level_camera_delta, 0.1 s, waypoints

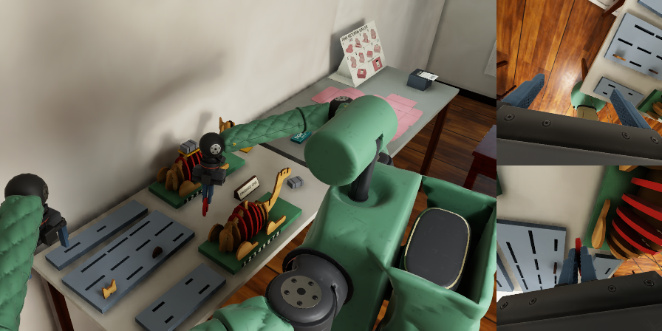R -101 1133 1320, -7 96 -26, 97 1 -23, 7. L -463 912 823, 0 100 0, 47 0 88, 110. Base. Camera 1296, 2 59 80, 100 -4 0

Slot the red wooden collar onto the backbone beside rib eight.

R578462534499452499493 L499500500 B500500499
